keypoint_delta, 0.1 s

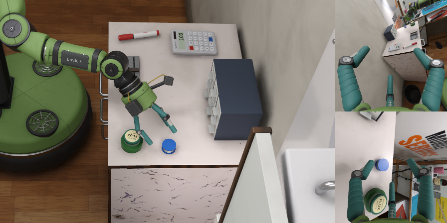R 93 1259 872, 62 64 -46, 51 -77 -38, 82. L -50 1037 1652, 39 18 -90, -92 4 -40, 102. Camera 1326, 7 80 60, 100 -8 0

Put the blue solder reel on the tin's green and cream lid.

R502504502502498499501497500 L500500500499500501499500501
